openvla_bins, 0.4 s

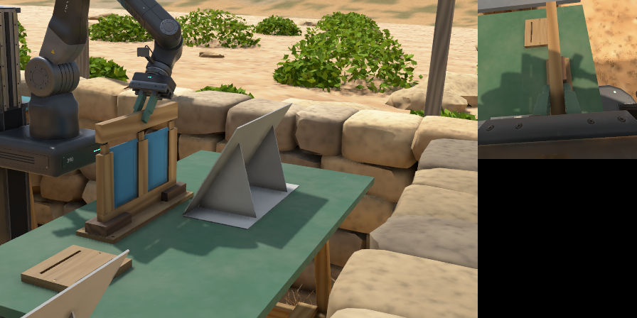R -256 -109 1633, -29 89 -35, -91 -15 38, 20. Base. Camera 615, 4 -96 -27

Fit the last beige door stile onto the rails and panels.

127 132 130 128 128 128 0 128 128 128
